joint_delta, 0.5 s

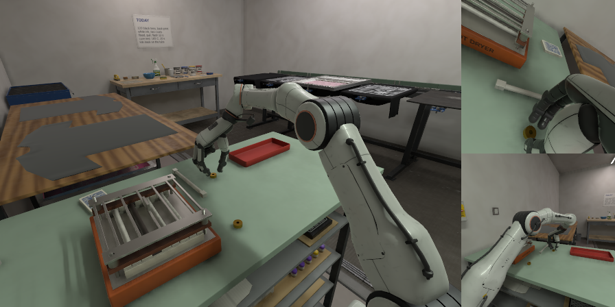R joints 16 41 57 7 96 -120, 736 -56 38, 0 -2 -100, 36 93 -2, 26, tips 21 43 177, 34 90 178, 9 90 178, -14 61 80, -31 60 73. Torso joints 351. Base. Camera 57 355 468, 73 -53 -42, -60 -80 -2

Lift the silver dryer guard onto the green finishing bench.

R499501486493514503510t500494500i500504500m500505500r500495511l501497508 B500500500
